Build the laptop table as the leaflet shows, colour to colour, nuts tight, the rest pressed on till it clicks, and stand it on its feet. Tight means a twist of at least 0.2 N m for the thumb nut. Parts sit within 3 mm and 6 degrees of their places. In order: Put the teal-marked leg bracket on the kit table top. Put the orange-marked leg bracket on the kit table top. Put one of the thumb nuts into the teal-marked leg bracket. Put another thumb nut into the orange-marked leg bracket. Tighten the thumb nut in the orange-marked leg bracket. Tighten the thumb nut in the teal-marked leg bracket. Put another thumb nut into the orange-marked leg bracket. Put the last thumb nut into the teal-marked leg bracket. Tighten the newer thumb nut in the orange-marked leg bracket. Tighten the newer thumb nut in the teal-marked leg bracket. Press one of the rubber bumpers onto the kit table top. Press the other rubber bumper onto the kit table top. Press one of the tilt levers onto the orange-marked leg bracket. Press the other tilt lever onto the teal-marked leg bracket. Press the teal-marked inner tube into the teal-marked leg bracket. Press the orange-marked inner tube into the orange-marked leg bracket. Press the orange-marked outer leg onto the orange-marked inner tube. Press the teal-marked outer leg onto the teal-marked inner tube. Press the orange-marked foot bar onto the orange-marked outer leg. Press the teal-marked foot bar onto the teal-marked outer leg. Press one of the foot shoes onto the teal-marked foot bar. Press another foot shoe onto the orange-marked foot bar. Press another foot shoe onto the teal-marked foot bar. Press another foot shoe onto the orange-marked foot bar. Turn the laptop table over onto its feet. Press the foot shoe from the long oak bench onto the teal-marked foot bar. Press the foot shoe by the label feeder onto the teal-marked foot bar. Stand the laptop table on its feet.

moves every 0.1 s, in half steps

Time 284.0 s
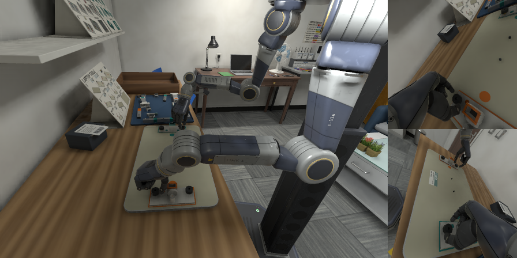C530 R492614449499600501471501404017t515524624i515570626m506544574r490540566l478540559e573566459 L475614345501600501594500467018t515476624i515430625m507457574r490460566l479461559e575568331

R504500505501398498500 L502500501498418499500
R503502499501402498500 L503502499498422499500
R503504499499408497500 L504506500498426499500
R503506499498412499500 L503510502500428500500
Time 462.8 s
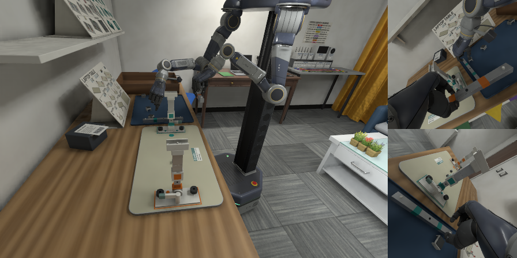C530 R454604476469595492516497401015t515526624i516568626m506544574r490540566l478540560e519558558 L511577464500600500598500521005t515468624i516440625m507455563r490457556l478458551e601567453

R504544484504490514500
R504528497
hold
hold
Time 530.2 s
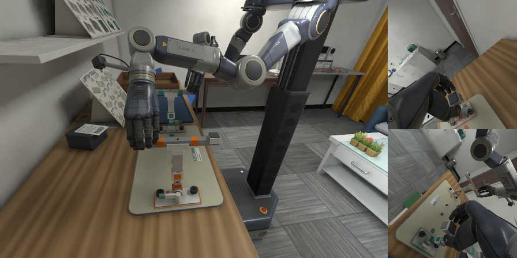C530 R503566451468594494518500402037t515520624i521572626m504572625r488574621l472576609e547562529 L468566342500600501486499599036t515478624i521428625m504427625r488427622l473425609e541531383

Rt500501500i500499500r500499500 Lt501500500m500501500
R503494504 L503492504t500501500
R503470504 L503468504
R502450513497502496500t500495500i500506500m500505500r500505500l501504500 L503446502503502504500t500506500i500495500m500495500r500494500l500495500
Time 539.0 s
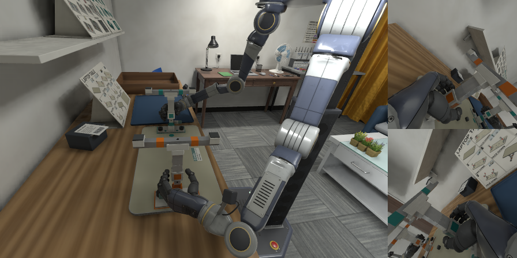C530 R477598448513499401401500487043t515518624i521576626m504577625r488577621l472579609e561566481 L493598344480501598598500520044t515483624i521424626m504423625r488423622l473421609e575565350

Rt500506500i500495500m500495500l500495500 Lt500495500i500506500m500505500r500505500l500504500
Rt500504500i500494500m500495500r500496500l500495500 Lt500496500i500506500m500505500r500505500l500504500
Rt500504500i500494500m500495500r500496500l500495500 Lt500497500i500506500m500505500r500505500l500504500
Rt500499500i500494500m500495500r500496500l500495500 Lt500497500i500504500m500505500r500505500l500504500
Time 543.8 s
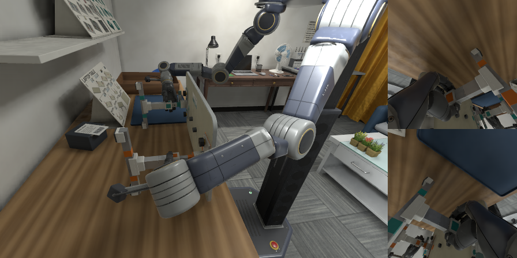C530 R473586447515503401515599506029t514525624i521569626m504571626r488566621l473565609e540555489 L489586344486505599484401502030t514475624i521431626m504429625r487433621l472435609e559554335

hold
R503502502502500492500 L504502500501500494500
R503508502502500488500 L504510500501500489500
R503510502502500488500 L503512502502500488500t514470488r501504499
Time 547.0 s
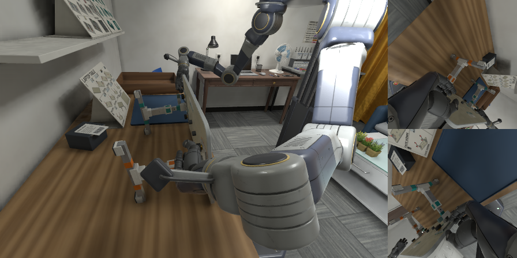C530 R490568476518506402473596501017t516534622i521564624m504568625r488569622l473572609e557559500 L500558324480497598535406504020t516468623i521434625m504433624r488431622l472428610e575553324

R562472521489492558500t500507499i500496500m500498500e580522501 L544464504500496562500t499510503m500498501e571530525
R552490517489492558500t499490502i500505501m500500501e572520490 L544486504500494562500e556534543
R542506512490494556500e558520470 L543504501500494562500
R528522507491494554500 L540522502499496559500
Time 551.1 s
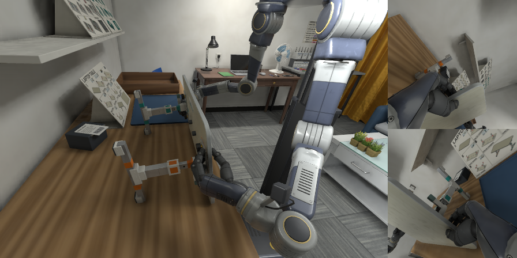C530 R497598461521511403403515480010t515534624i521559625m504560625r487560621l472556609e577568483 L513573338484480597598485513010t515465624i520441625m503440625r487440622l472441609e590568355

Rt503529487i499482493m501489496l500499500
hold
R503498499t503529487
Rr500496499
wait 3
Rr501495498
hold
hold
Rr500496499
hold
Ll500502499
Rr501495498
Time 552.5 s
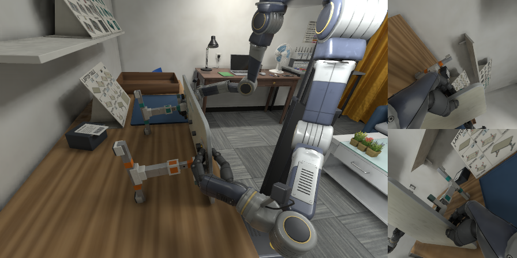C530 R497598461521511403403515481010t515534624i521559626m504559626r487559622l472555609e577568483 L513573338484479597598485513010t515465624i520441625m503440625r488440622l472441609e590568355

hold
Ll501502500
Rr500496499
Rm500489495
Ll500503499
Rr501495498
Lt503469486
hold
Rr500496499
Ll501502500
hold
Li500516494
Rr501495498 Ll501503499
hold
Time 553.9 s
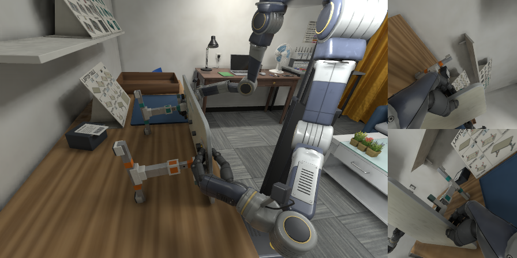C530 R497598461521511403403515481010t515534624i521559625m503559626r487559622l472555609e577568483 L513573338484479597598485513010t515465624i520441625m503440625r488440622l472441610e590568355

hold
Rr500496499
hold
Lm501509497
Rr501495498 Ll500502499
hold
Lm501509496
Rr500496499
hold
Lr500505498
R503494499r501495498 L504494500
R503490499 L504490500l501502500
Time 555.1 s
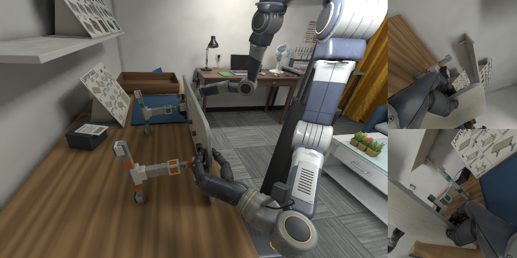C530 R497597461521511403403515480010t514534624i521559625m503559626r487559622l472555609e577568483 L513572338484480597598485513010t514465624i521441625m504440625r487440622l472441609e590568355

R503484499 L503484502t504469486
R504478500r500496499 L502480501
R504472500500500496500 L500476500501500494500
R503468502501500489500i499482492 L496472500501500489500r501504499
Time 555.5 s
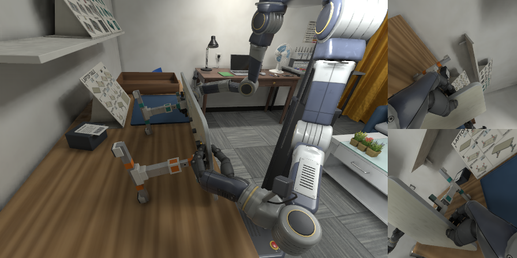C530 R498593461522511403404519481010t515534624i520559626m503559626r487559622l472555609e579568481 L513568338483480597597482513008t513464624i521443625m504439625r487440621l472441609e590568356

R502466501502500485500r501496499 L490470501503500486500i500512495m500510496r501505498l501502499
R502466501503500483500 L488470500503502483500t506470487
R502464501503500483500t504529487 L488468500503502481500
R503462499502500480500 L487466499504500480500t506470486m501511495
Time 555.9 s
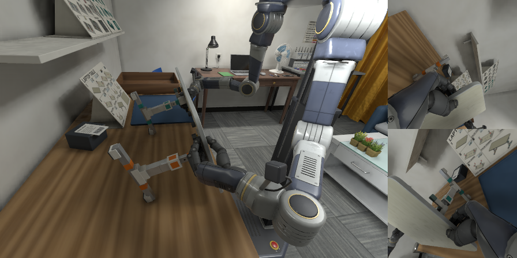C530 R497586461523510403407532482010t514534624i519559625m503559626r488559622l472555609e579568480 L509562338481480596594469512008t513464624i522443625m503439625r487440621l472441609e590568355

R503460499503500479500 L485466498503500479500
R500460500503500479500i501481492e497498519 L485468498504500477500e501496478
R498460499502498476500 L482470499505500475500
R498460499502500476500 L480470498505500475500
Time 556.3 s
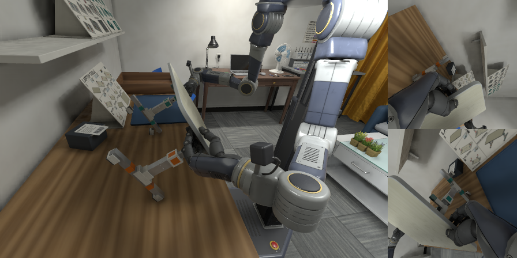C530 R497578461525508403414549482010t515534624i521559626m503559626r488558622l472555609e579568483 L505556337477481596587452511008t514464624i522443625m504439625r487440621l472442609e590567350

R496462500504500477500 L479472497505500475500
R496462500503500474500i499481492m501489495 L478474499505500475500
R494462499504500472500r500496499 L476476498506500473500t506471486i498513494
R494464499503500474500 L476480498504500472500
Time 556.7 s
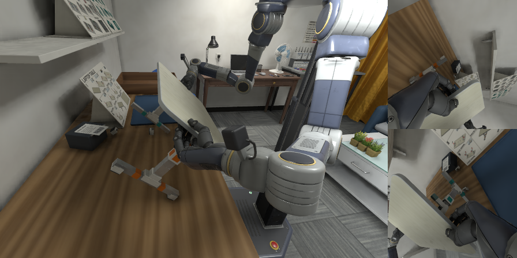C530 R495571461526507404425564484009t516535624i521560626m503559626r488557622l472555609e575567488 L499551336474482595577437509008t515463624i522442625m504439625r488440621l473443608e587565344

R492468498503500474500t502528488 L476482498504500472500
R489470499504500472500t501528488 L476486498506500473500t505472487i499516494m501512495r500503499
R489474499504500472500t500527488i498478491 L476490498506500473500
R489478499503500474500t499526488 L474492497504502472500
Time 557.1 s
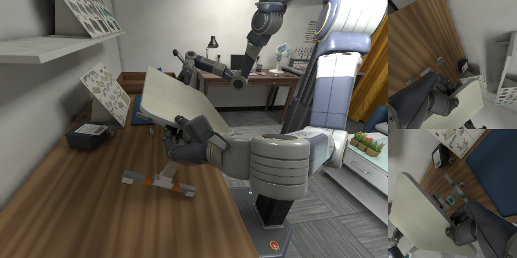C530 R493565460527504404440579487009t517536623i520561626m503559626r488556622l472555609e569564495 L493550335470485594562422507008t516463623i522441625m504439625r487442621l473443608e583561336

R488480498503500474500m501489494r500497499 L474496497506502473500
R487482499503500474500 L476500498506500473500
R487486499503500474500i502477490 L476506498506500473500e480476466
R487490499505500475500t500526488 L476508498505500475500
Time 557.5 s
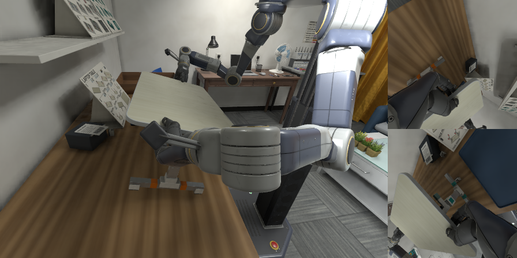C530 R488562459527501404460591489009t516536623i517561626m503559625r487557622l472555609e561561501 L486551334468489594541409503008t516463623i522441625m504439625r487441621l473443608e578556328

R486492497505500475500 L479510497504500477500
R485494498503500474500 L479512497504500477500
R487498499504500477500t500526489 L480516498505500475500t503473488
R487500499504500477500 L480518498504500477500
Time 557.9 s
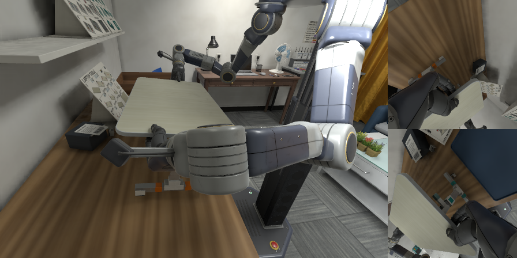C530 R484562459528499404478597493009t515536623i517561625m503559625r487557622l472555609e554556504 L480556333466493594523403501008t516463624i522441625m504439625r487441621l473443608e572551323

R488502498503500479500e469476515 L483518497504500480500
R488502498503500481500e471474518 L486518497504500480500
R488504500503500481500e472476517 L487518499503500481500
R490504501503502483500t501527488i503478491e473478512 L488516500503500483500
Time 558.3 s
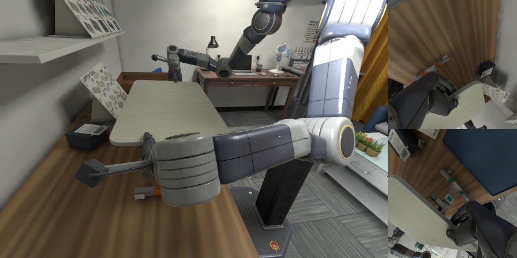C530 R481563458527497404493600495010t513534624i517559625m503559625r487558622l472555609e548552507 L476561332466495594509400498008t514463624i522443625m504438626r487439621l472441609e567547320

R490506501503502483500i503479492m502489495e476480507 L491516500502500485500
R491506500503500486500i501481493 L493514501502498485500
R496504500t501530487i498485494 L497508501501498489500
Rt502530487 Lt508472487i498512495m500513494r501507497
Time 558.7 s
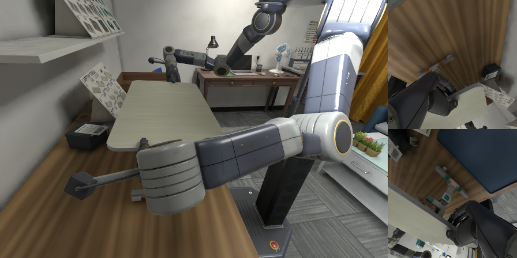C530 R479564458527497404500600496010t513533624i522557625m504559625r487559623l472555609e544548508 L474564332465497594502400497008t513464624i522444625m505438626r487437622l472438609e563544319

hold
hold
Rt503530487
Rr501494498 L501496503
L501496503501498494500
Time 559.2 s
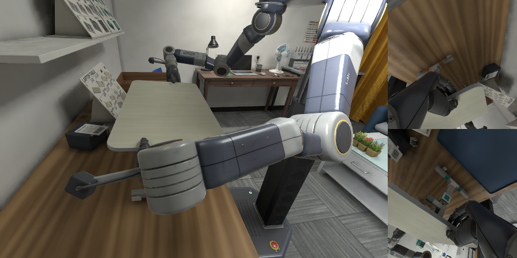C530 R479564458527497404500600497010t514533624i522557625m504559625r487559623l472555609e544549508 L474564332465497594502400497008t513464624i522444625m504438626r487437622l472438609e563544319

R499500502497500496500 L498496503
R495502502498500495500 L494496503500500491500
R492502502500502496500 L491496504500500491500t510472487
R491506504500502496500t504531487i498486494m500491496 L491498504
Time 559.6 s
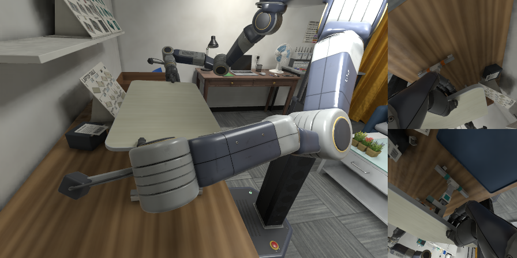C530 R478564458527495404502600496010t513532624i522557625m504558625r487559622l472555609e542547508 L473564332465498594498400497008t513464624i522444625m504438626r487437622l472438609e561542319

R491510504498500495500 L493502505499498493500
R495510502500500496500 L495504504500498491500
R496512503502502497500t505532486 L496506503
R496514503t506532486i499488495 L496508503t511470486i498510496r501506498
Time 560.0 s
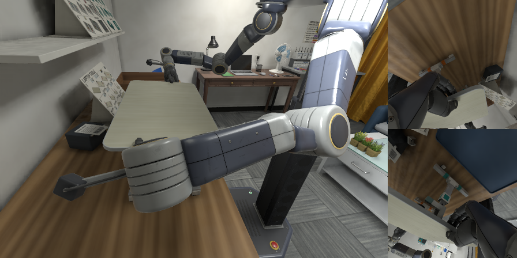C530 R477565458527494404504600495010t513531625i522555625m504557625r487558622l472555609e540546507 L471565332465498594497400497008t512465624i522445624m504439626r487437621l473438609e559541319

R496514503t506533486m501493497
R498512503502500497500i499490496m501494497
R498512503t507535486 Lt512469486i499508496
Ri498491496
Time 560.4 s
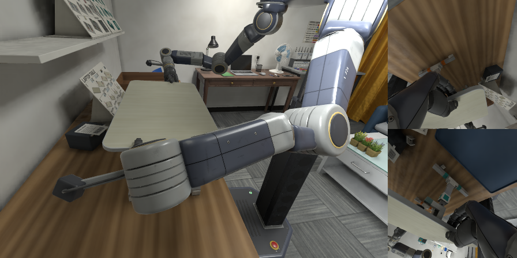C530 R476565458527493404506600495010t513529625i522554624m504556624r488557622l472555609e539546507 L471565332465498594497400497008t512466624i521445624m504440625r488438621l472438609e558541319

Rt507535485m500495498
Rt505525492i499494498m500497499r500498499 L500506504499500497500t510477491i499506498m501508496r500504499l500503499
Rt502508498i501498499m500499499r500499500 Lt503493498i500502499m500502499r500501500l500501500
Rt500499500i501501500m500501500r500501500l500501500 Lt500501500i500499500m500499500r500499500l500499500
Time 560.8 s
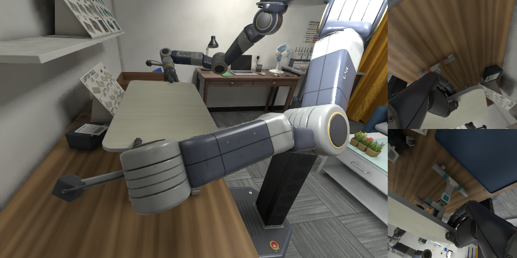C530 R476566458527493404506600495012t512527625i521553624m504555624r487557622l472555609e539546507 L471566332465498594497400497009t512467624i521445624m504440625r487438621l472438609e558541319

Rt500499500i501503500m500503500r500503500l500503500 Lt500502500i500497500m500497500r500497500l500497500
Rt501500500i501505501m500505501r500505500l500504500 Lt500502499i500495500m500496500r500496500l500497500
Rt502501499i501506500m500505500r500506500l500506500 Lt501503499i500495500m500495500r500495500l500494500
Rt503500499i500511501m500510501r500511500l500510500 Lt502507499i500490501m500493500r500493500l500492500
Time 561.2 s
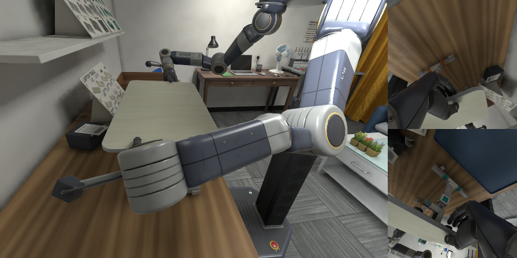C530 R476567458527494404506600495024t512520625i522559624m504561624r487563622l472561609e540546507 L470566332465499594495400497020t512472624i521440624m504435625r487433621l472433609e558541319

Rt504502498i499510501 Lt503507500i500491501m500495500r500496500
Rt504503499i499508501m500506501l500508500 Lt502504500i500493501
Rt503505498m500503500l500505500 Lt501500501
R502500505t502505499 L505498496
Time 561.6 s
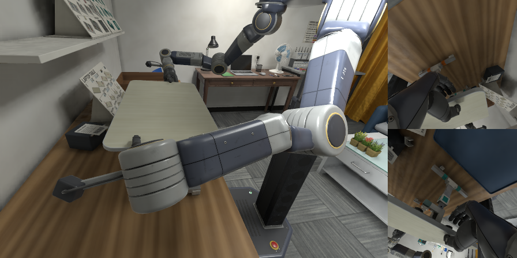C530 R476567458527494404506600496033t515521624i521569625m504569625r487570622l472571609e540546507 L471566332465499594495400497031t515477624i521432625m504431625r487430621l472428609e558541319

R494502527t502506499 L512498475i500499500
R489500549 L519496453t500499500
R487492557t501505500 L523490446
R488482559 L524480445
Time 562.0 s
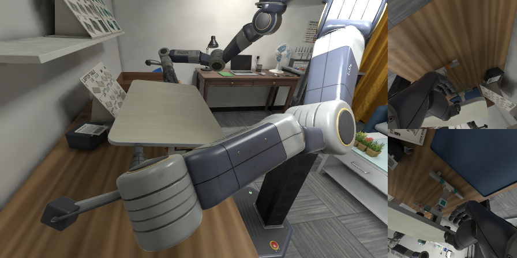C530 R473566469526494404506600496027t517526623i521569625m504569625r487570622l472571609e537542510 L474565322465499594495400497031t515476624i521431625m504431625r487430621l472428609e558538316

R487466561t499499501 L525466443
R487456561 L525456443
R487454561t499498501e471440527 L525454443
R488458555t499499500e475430532 L522458448
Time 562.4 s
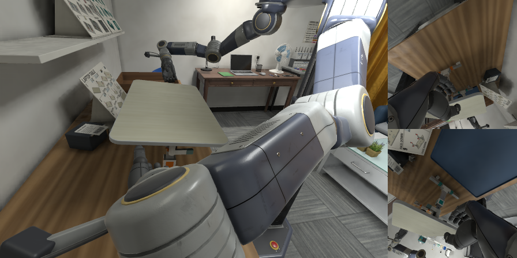C530 R469557482527494404506600496029t516525625i521569625m504569625r487570622l472571609e532532515 L479556309465499594495400497030t515476624i521431625m504431625r487430621l472428609e558531311

R493474533e484454516 L514474471
Re494484503
R503500499
hold
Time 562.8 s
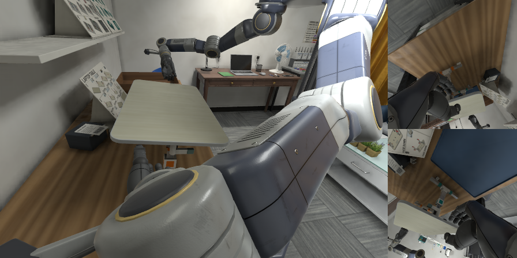C530 R468555485527494404506600496030t515524624i521569625m504569625r487570622l472571609e530526518 L480554307465499594495400497030t515476624i521431625m504431625r487430621l472428609e558527309

hold
hold
R516516484501504507500m500499500r500499500 L502524547497514514500t500499500r500501500l500501500e509528512
R528534465500506516500 L499548589494524527500
R537546459500508521500 L496540594496520523500
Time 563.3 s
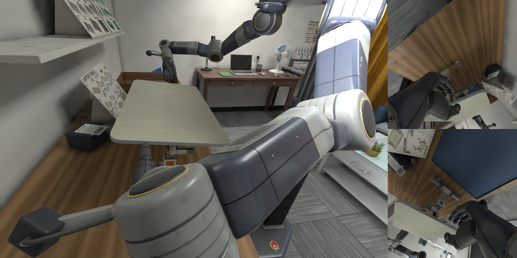C530 R471559481525496403500600496029t515524624i521569625m504569625r487570622l472571609e537533519 L480560316474498597505400499030t515475624i521431625m504431625r487431621l472429609e560534312

R538546452503508520500 L493518574497510514500
R529530448501506514500 L496506541499504506500
R519510449 L500502512
R510502469
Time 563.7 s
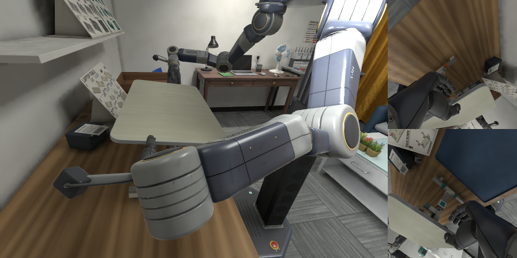C530 R477566470521499402490599497029t515524624i521569625m504569625r487569622l472571609e548546516 L479562327479498598512401500029t515475624i521431625m504431625r487431621l472429609e562540316

hold
R502500501
R503500502
hold
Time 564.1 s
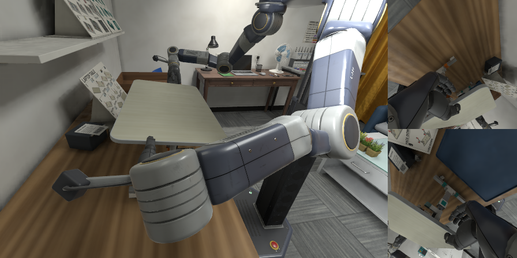C530 R477566469521499402490599497029t515524624i521569625m504569625r487569622l472571609e549546516 L479562327479498598512401500029t515475624i521431625m504431625r487431621l472429609e562540316

hold
hold
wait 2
L503500499
hold
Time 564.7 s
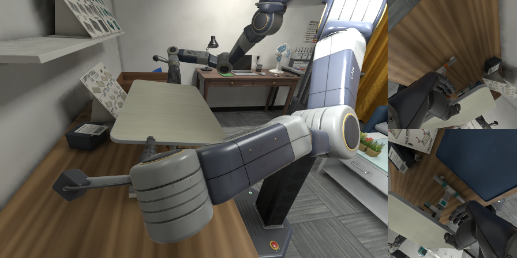C530 R477566469521499402490599497029t515524624i521569625m504569625r487569622l472571609e549546516 L479562326479497598511401500029t515475624i521431625m504431625r487431621l472429609e562540316

hold
hold
R505498487 L500496516
R508500473501500503500 L497496530
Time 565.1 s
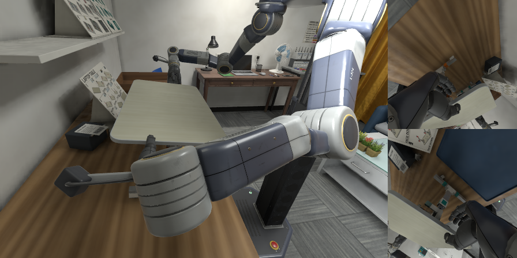C530 R478566468521499402490599497029t515524624i521569625m504569625r487569622l472571609e549547515 L479562327479498598512401500029t515475624i521431625m504431625r487431621l472429609e562541317

R510500469 L496498532498500499500
R508500473 L496498528
R507498479 L498498524
R506498485 L499498518
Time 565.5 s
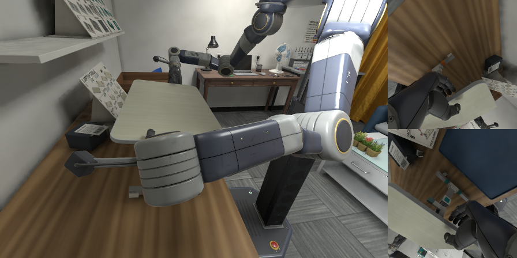C530 R479566461521500402489599497029t515524624i521569625m504569625r487569622l472571609e551549513 L478562334479498598511401501029t515475624i521431625m504431625r487431621l472429609e562544319

R504500493 L500498509
hold
hold
Rt500504500i500496500m500496500r500495500l500496500 Lt500496500i500503500m500504500r500504500l500504500
Ri500495500m500495500r500494500l500495500 Lt500495500i500504500m500505500r500505500l500505500
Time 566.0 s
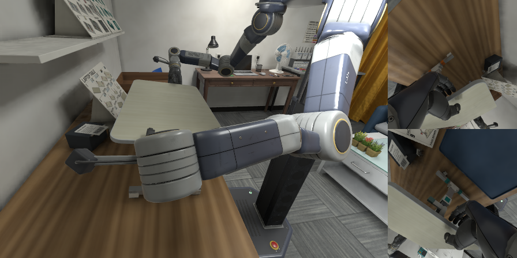C530 R479566461521500402489599497029t515524624i521569625m504568625r487569622l472571609e551549513 L477562335479498598511401501029t515475624i521431625m504431625r487431621l472429609e562544319

Rt500504500i500495500m500495500r500494500l500495500 Lt500495500m500505500r500505500l500505500
Rt500504500i500495500m500495500r500494500l500494500 Lt500495500i500504500m500505500r500505500l500505500
Rt500504500i500495500m500495500r500494500l501494500 Lt500496500i500504500m500505500r500505500l500505500
Rt500504500i500495500m500495500r500494500l501494500 Lt500496500i500504500m500505500r500505500l500505500
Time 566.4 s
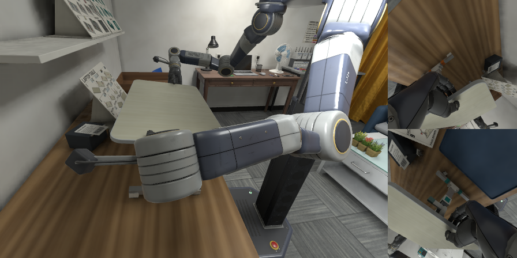C530 R479566461521500402489599497015t515531624i521561625m504561625r487560622l472563610e551549513 L477562335479498598511401501016t515468624i521437625m504438626r487438622l472437609e562544319

Rt500504500i500495500m500498500r500499499l500494500 Lt500496500i500504500m500500499r500499500l500505500
Rt500501500i500499500r500498499 Lt500500499i500504501m500499500r500499500l500505500
Rt501509497i499496498m500498498r500497499 Lt500496499i500501500m500502499r500502499l500503500
Rt502519493i499490496m500495497r501497499 L503498502t501487496i500506498m500506499r500502499l500501500
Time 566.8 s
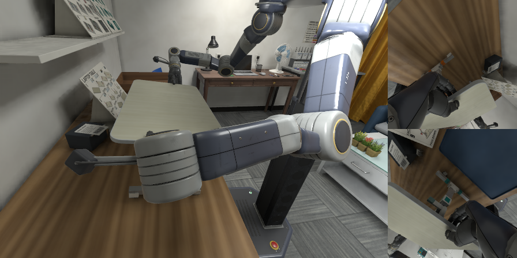C530 R479567461521500402489599497012t515533624i521559625m504560625r487559622l472557610e551549513 L477562335479498598511401501013t515467624i521439626m504438625r487438622l472443609e562544319

Rt503529487i499484493m500491496r501495498 Lt502476491i499512495m500509497r501503499
Rt503529487i499484493r501494498 Lt504469486i499516493m501510496r501504499
Rt503529487i499483493m501490496l500499500 Li499516493
Lt504470486i500516493m501511495
Lr500505498
Rm500491496 Lm500511496
hold
Lr500504499
Lt503470486
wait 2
Lr501505498
hold
Lm500511495
Lr500504499
hold
